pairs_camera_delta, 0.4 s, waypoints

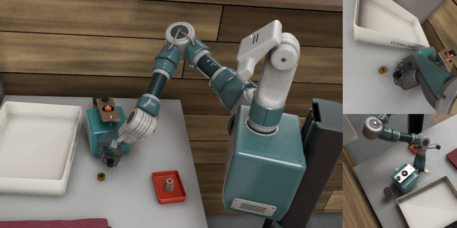R -200 152 1289, -9 81 58, -83 -38 41, 17, tips 15 28 124, 24 61 126, 6 60 125, -10 43 56, -22 42 51. Base. Camera 953, 11 -80 -59

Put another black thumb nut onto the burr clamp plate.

position x=+7 y=-124 z=-45 rotation rx=+0.8 ry=-11.2 rz=-7.6 grip=-15 thumb thumb_x=+1 thumb_y=+16 thumb_z=-5 index index_x=-2 index_y=-11 index_z=-4 middle middle_x=+0 middle_y=-6 middle_z=-3 ring ring_x=+0 ring_y=+0 ring_z=+0 little little_x=+1 little_y=-1 little_z=+1 | base forward=+0 left=+0 turn_left=+0.0
